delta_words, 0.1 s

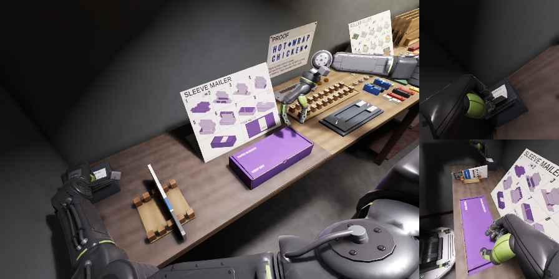R 286 531 639, 14 88 -45, -98 20 9, 30, tips 15 24 124, 21 69 126, 4 69 125, -12 70 121, -27 72 110. L -430 571 427, -20 93 31, 48 37 -79, 0, tips 15 -40 123, 21 -51 125, 4 -54 125, -13 -48 122, -28 -50 109. Base. Camera 1495, -5 69 73, 100 7 0

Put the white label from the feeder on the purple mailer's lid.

R right 0 tipaway 0 close 1l500500500 L left 4 up 32 away 6 tipaway 4 tipleft 3t501489496i499507496m500503499r500500500l500500500 B500500500
